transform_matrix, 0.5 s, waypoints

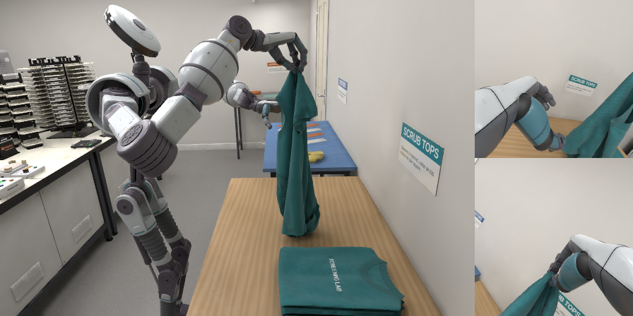R 680 -195 671, 51 25 -82, 74 35 57, 0, tips 21 49 154, 31 65 156, 4 59 153. L 618 94 403, 23 -80 -56, -97 -15 -18, 70, tips 21 -13 153, 29 -103 154, 6 -103 155. Base. Camera 609 -1318 763, -13 93 -35, 99 11 -7
right matrix: -0.429 0.742 0.514 0.680 0.903 0.347 0.252 -0.195 0.008 0.573 -0.820 0.671; gripper: 0.000; thumb: 0.021 0.049 0.154; index: 0.031 0.065 0.156; middle: 0.004 0.059 0.153
left matrix: -0.065 -0.972 0.225 0.618 -0.582 -0.146 -0.800 0.094 0.811 -0.183 -0.556 0.403; gripper: 0.070; thumb: 0.021 -0.013 0.153; index: 0.029 -0.103 0.154; middle: 0.006 -0.103 0.155
base: 0.000 0.000 0.000

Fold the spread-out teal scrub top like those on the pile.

right matrix: -0.429 0.742 0.515 0.680 0.903 0.347 0.253 -0.195 0.009 0.574 -0.819 0.672; gripper: 0.001; thumb: 0.026 0.086 0.135; index: 0.028 0.037 0.142; middle: 0.007 0.050 0.148
left matrix: 0.007 -0.970 0.244 0.602 -0.319 -0.233 -0.919 0.040 0.948 -0.071 -0.311 0.331; middle: 0.006 -0.103 0.154
